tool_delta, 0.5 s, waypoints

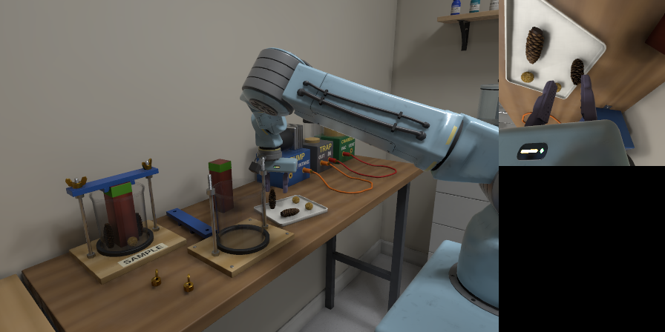R 44 337 924, -2 100 0, -97 -2 25, 40. Base. Camera 406, -1 28 96, 100 4 0

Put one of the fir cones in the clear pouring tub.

R499499500501499500472 B500500500
